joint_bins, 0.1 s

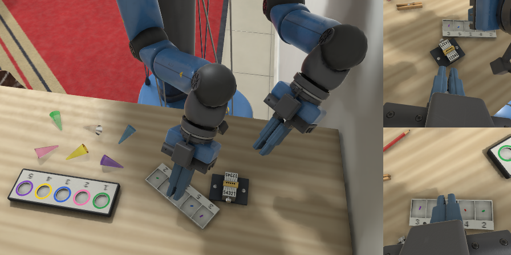R joints -3 16 105 -32 -98 49, 595 -308 49, 33 -51 -79, -84 -54 0, 5. L joints -22 33 87 32 -93 -47, 609 -124 102, 13 -63 -76, -98 -20 0, 7. Torso joints 576. Camera 840 -395 635, -51 25 -82, 45 89 0

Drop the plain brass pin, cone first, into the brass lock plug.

126 126 127 123 131 132 20 128 128 128 128 128 128 23 128
